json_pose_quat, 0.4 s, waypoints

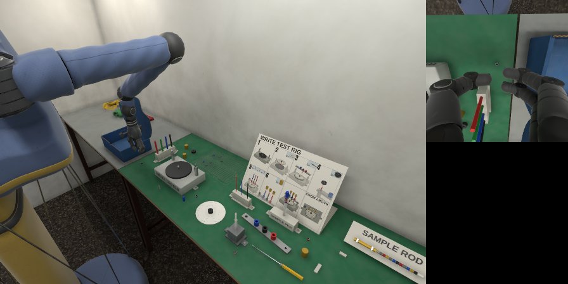R 490 192 896, 0 0 -100, -7 100 0, 18, tips 0 -21 158, 15 20 160, -15 20 160. Base. Camera 183 -1046 1653, 48 70 -52, 80 -59 -5
{"arm": {"position": [0.490, 0.192, 0.896], "rotation": [0.003, 0.036, -0.999, 0.001], "gripper": 0.018, "thumb": [0.000, -0.021, 0.158], "index": [0.015, 0.020, 0.160], "middle": [-0.015, 0.020, 0.160]}, "base": [0.000, 0.000, 0.000]}

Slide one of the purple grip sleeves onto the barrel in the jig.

{"arm": {"position": [0.493, 0.192, 0.798], "rotation": [0.001, 0.037, -0.999, 0.000], "gripper": 0.019, "thumb": [0.000, -0.021, 0.159]}}
